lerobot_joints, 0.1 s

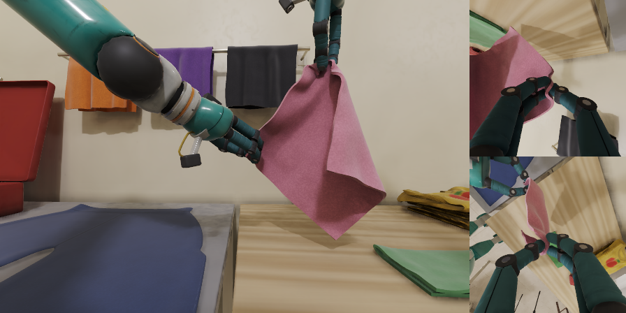R joints 159 55 -101 76 123 -95 77, 548 -111 1124, 14 0 -99, 89 -45 12, 0, tips 0 -12 146, 12 5 148, -12 5 146. L joints 154 63 -132 125 -3 -28 42, 572 15 966, 65 -62 -43, 67 74 -6, 0, tips 0 8 146, 12 -5 147, -12 -4 148. Torso joints 365. Base. Head 6 0. Camera 182 9 959, 100 10 0, 10 -100 0
{"right_j1.pos": 158.6, "right_j2.pos": 55.2, "right_j3.pos": -101.3, "right_j4.pos": 76.5, "right_j5.pos": 122.8, "right_j6.pos": -94.6, "right_j7.pos": 77.3, "right_grip.pos": 0, "right_thumb_x.pos": 0.0, "right_thumb_y.pos": -11.7, "right_thumb_z.pos": 146.2, "right_index_x.pos": 11.5, "right_index_y.pos": 5.0, "right_index_z.pos": 147.6, "right_middle_x.pos": -11.5, "right_middle_y.pos": 4.7, "right_middle_z.pos": 146.3, "left_j1.pos": 153.9, "left_j2.pos": 62.8, "left_j3.pos": -132.5, "left_j4.pos": 125.1, "left_j5.pos": -3.4, "left_j6.pos": -27.9, "left_j7.pos": 41.6, "left_grip.pos": 0, "left_thumb_x.pos": 0.0, "left_thumb_y.pos": 8.2, "left_thumb_z.pos": 146.2, "left_index_x.pos": 11.5, "left_index_y.pos": -5.3, "left_index_z.pos": 146.8, "left_middle_x.pos": -11.5, "left_middle_y.pos": -4.5, "left_middle_z.pos": 147.7, "t1.pos": 364.9, "forward.pos": 0.0, "left.pos": 0.0, "turn_left.pos": 0.0, "pan.pos": 5.6, "tilt.pos": 0.0}

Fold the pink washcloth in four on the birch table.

{"right_j1.pos": 157.4, "right_j2.pos": 57.8, "right_j3.pos": -99.1, "right_j4.pos": 79.7, "right_j5.pos": 121.6, "right_j6.pos": -94.0, "right_j7.pos": 70.7, "right_grip.pos": 0, "right_thumb_x.pos": 0.0, "right_thumb_y.pos": 5.6, "right_thumb_z.pos": 138.1, "right_index_x.pos": 11.5, "right_index_y.pos": -8.9, "right_index_z.pos": 140.9, "right_middle_x.pos": -11.5, "right_middle_y.pos": -6.7, "right_middle_z.pos": 141.1, "left_j1.pos": 163.1, "left_j2.pos": 59.5, "left_j3.pos": -137.5, "left_j4.pos": 124.0, "left_j5.pos": 12.8, "left_j6.pos": -23.6, "left_j7.pos": 36.1, "left_grip.pos": 0, "left_thumb_x.pos": 0.0, "left_thumb_y.pos": -9.4, "left_thumb_z.pos": 136.9, "left_index_x.pos": 11.5, "left_index_y.pos": 7.2, "left_index_z.pos": 140.7, "left_middle_x.pos": -11.5, "left_middle_y.pos": 10.7, "left_middle_z.pos": 140.3, "t1.pos": 363.9, "forward.pos": 0.0, "left.pos": 0.0, "turn_left.pos": 0.0, "pan.pos": 5.6, "tilt.pos": 0.0}
